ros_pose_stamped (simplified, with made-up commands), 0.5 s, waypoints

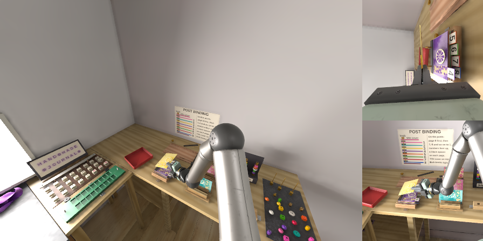R 601 150 115, 78 55 -29, -13 -30 -94, 2. Base. Camera 23 138 736, 88 -11 -46, -12 -99 0
pose: {position: {x: 0.6010, y: 0.1495, z: 0.1149}, orientation: {x: -0.741, y: 0.308, z: -0.320, w: 0.504}}
gripper: {position: 0.0016}
base: {forward: 0.0000, left: 0.0000, turn_left: 0.000}

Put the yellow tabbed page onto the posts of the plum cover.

pose: {position: {x: 0.6019, y: 0.1544, z: 0.1091}, orientation: {x: -0.710, y: 0.323, z: -0.301, w: 0.548}}
gripper: {position: 0.0005}
base: {forward: -0.0001, left: 0.0001, turn_left: 0.000}
